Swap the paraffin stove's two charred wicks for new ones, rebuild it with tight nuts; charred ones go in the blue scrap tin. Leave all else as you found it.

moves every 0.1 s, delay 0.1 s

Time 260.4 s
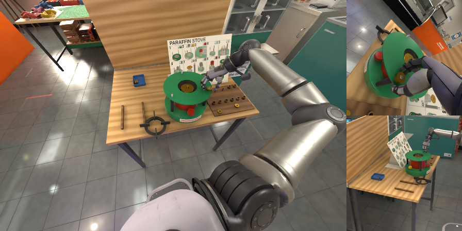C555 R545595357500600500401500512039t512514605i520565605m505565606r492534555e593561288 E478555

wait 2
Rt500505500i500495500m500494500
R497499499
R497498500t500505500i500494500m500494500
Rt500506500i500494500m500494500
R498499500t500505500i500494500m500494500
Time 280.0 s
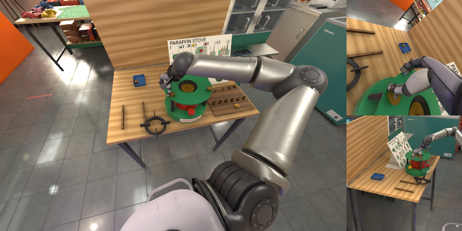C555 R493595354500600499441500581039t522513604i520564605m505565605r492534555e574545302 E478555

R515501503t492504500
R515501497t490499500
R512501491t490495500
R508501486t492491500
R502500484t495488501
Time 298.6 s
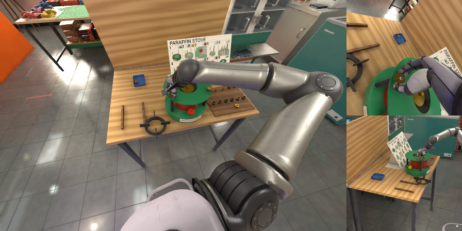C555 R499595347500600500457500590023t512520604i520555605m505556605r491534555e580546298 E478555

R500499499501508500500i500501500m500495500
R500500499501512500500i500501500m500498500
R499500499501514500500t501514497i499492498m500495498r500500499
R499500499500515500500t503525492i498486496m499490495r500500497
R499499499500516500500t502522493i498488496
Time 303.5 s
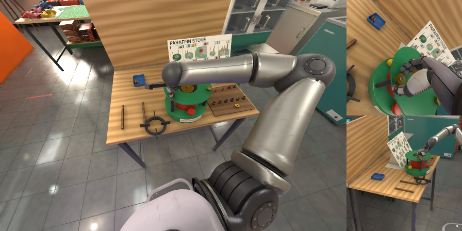C555 R499595347500600500507500600037t513515605i520564605m506564605r491534555e570538301 E478555

R500499499500478500500
R500499499501477500500
R500499499501477500500
R500499499500479500500
R500499499500481500500
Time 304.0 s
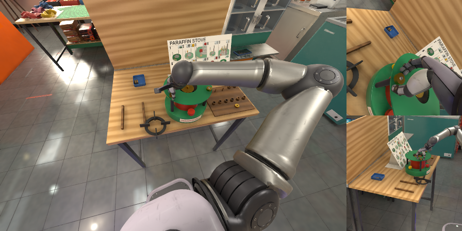C555 R499595347500600500474500597037t513515605i520564605m506564605r491534555e576542299 E478555

R500499500500485500500
R499499500500489500500
R499499500500493500500
hold
hold
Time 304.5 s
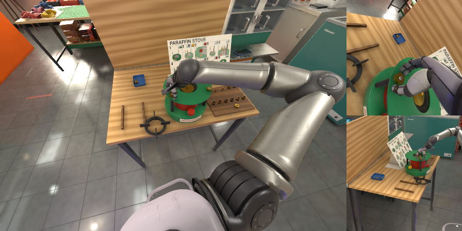C555 R499595347500600500457500590037t513515605i520564605m506564605r491534555e579545298 E478555

hold
hold
Rt500504500i500496500m500496500
R499500499t500505500i500495500m500495500
R499501499t500505500i500495500m500495500
Rt500505500i500495500m500495500
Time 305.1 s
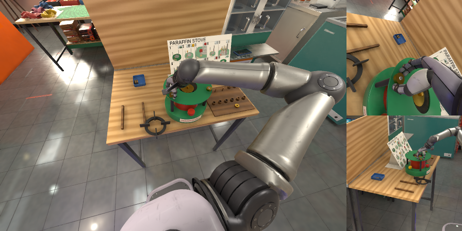C555 R499595347500600500457500590031t513517605i520561605m506561605r491534555e580545297 E478555

Rt500504500i500495500m500495500
Rt500505500i500495500m500495500
R499499499500501500500t500499500i500495500m500495500
R499499499500505500500t501507498i499497499m499497499e498501502
R499499499500510499500t502522493i498491497m499491496r500500498
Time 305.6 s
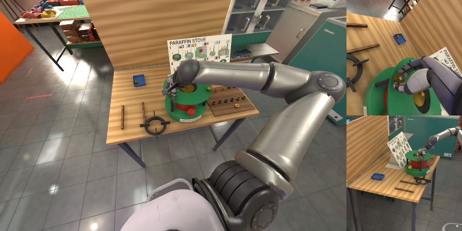C555 R499595347500600500457500590022t512520605i520554606m506554606r491534555e580545297 E478555

R499500499500514499500t504534486i498485494m499486493
R499499499500515499500t505535484i498484493m499485492r500500497
R499499499500516500500t507535484i497482493m499483492
R499499500500516500500r500500498
R500499500500516500500r500500498
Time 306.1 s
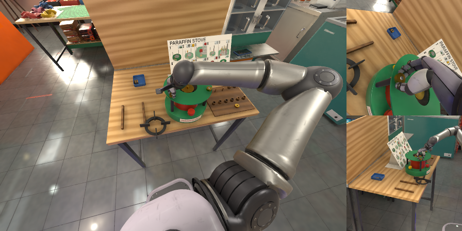C555 R499595347500600500474500597017t508524604i520553605m503554605r491534552e577543299 E478555

R501499500500516500500t511535483r500500498
R501499499501514500500
R501499499501511500500t514535483m501482491r500501498
R500499499500499500500
hold
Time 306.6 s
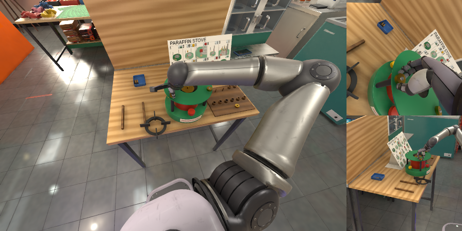C555 R499595347500600500491500600016t506524604i519553605m502553605r491535549e574540300 E478555

Rt515534483m503485492r500501498
hold
Ri497481492
Rt510528488i498484494m501488494
Rt504511497i499493498m500495498
R497498499t499500500i499500500m499500500
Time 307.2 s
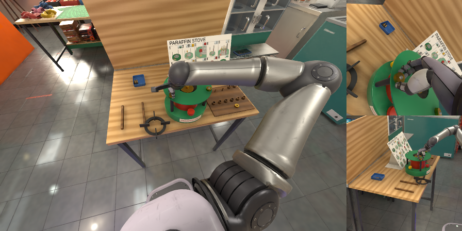C555 R499595347500600500487500599016t509524604i521554605m504552605r491536547e574540300 E478555

Rt499498500i499502500m499502500r500500501
Rt500498500i499503500m499503500
Rt501497500i500504500m500503500
Rt503492500i500509500m501510500r500499503
Rt504493500i500507500m502509500r500499504
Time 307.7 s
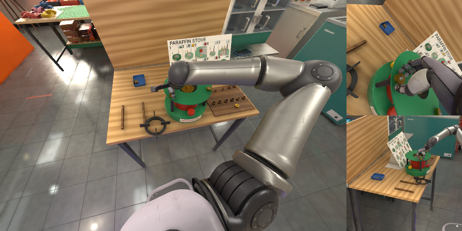C555 R499595347500600500487500599026t508519604i520558605m503557605r491536548e574540300 E478555

Rt503496500i500504500m502505500r500499505
R500498499r500499504
R501486499t501501500r500499503
R504472500500499500500
R521467502500497500500
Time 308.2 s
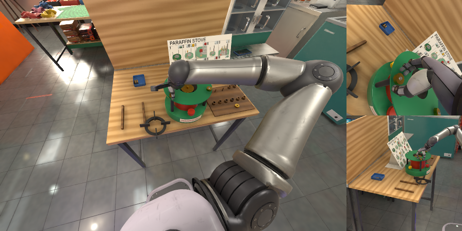C555 R499594346500600500487500599037t512514604i520564606m505564605r491534554e574540299 E478555

R543472504500495500500t501499500i500501500m501501500r500500501
R562483505500493500500
R572493505500491500500
R575500506500490499500
R575503506500490499500
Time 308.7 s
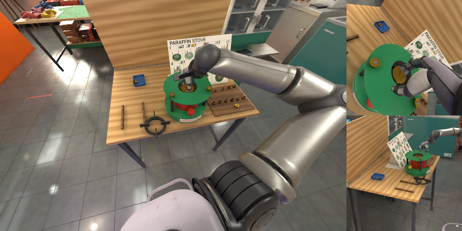C555 R518584349499600500479500598038t513514604i520565606m506565605r491534556e587548291 E478555

R576505506500491499500
R576506506500491499500e519561471
R574512506500491499500e512555472
R571521506500492499500e508547472
R562536505500493499500
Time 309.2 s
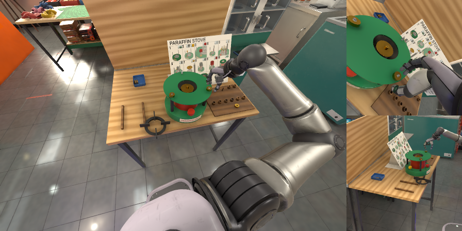C555 R545586351499600500468500595038t513514604i520565606m506565605r491534556e599574279 E478555

R553550504500494499500
R546561504500495499500
R542565504500495499500
R539564503500495499500
R537561502500495499500e497523481
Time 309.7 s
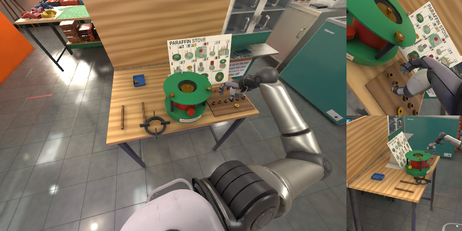C555 R567605353499600500459500591038t513514604i520565606m506565605r491534556e600590268 E478555

R530550502e496519487
R522537501
R513522501500499500500
hold
hold
